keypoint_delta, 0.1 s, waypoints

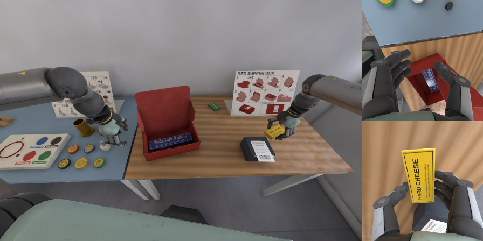R 539 563 414, 0 100 0, 45 0 -89, 50, tips 0 -37 145, 23 31 146, 0 31 147, -23 31 146. L -275 470 327, 2 98 18, 15 -18 97, 50, tips 0 34 145, 23 -34 147, 0 -33 147, -23 -33 147. Base. Camera 633, 0 75 67, 100 0 0

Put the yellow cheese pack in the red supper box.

R485467495507501489494501515t500517496i500491498m500490498r500490498 L498500500503500504501501495t500500500i500500500m500500500r500500500 B500500500
